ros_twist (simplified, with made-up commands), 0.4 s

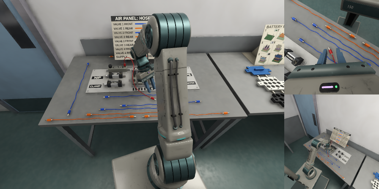R 466 -77 101, -46 -21 -86, -40 92 -1, 30. Base. Camera -3 127 656, 61 -19 -77, -30 -96 0

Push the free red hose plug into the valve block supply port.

twist: {linear: {x: 0.004, y: -0.010, z: -0.072}, angular: {x: -0.25, y: 0.38, z: 0.81}}
gripper: {position: 0.030}
cmd_vel: {linear: {x: 0.000, y: 0.000}, angular: {z: 0.000}}
